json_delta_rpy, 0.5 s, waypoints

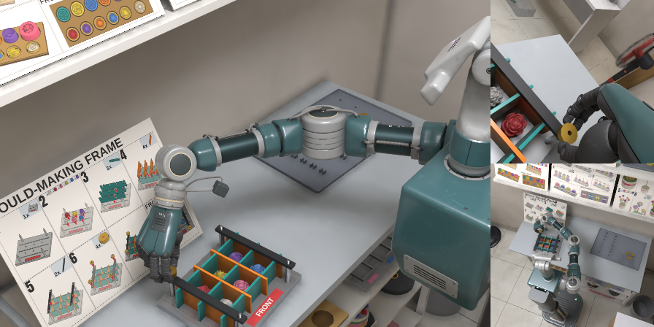R 477 322 93, 1 -1 -100, -39 92 -2, 21, tips 16 29 124, 24 65 125, 6 64 124, -10 40 65, -21 39 59. Base. Camera -220 868 1034, 53 -59 -61, -75 -66 -1

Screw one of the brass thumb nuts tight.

{"arm": {"position": {"x": -0.2, "y": -1.7, "z": -0.6}, "rotation": {"roll": 0.2, "pitch": -0.2, "yaw": -34.2}, "grip": 0.05, "thumb": {"thumb_x": 2.2, "thumb_y": 24.4, "thumb_z": -9.4}, "index": {"index_x": -2.0, "index_y": -11.2, "index_z": -4.3}, "middle": {"middle_x": -0.6, "middle_y": -12.0, "middle_z": -4.9}, "ring": {"ring_x": 0.2, "ring_y": -0.1, "ring_z": -5.8}, "little": {"little_x": 0.5, "little_y": 0.0, "little_z": -4.6}}, "base": {"forward": -0.2, "left": -0.2, "turn_left": 0.0}}
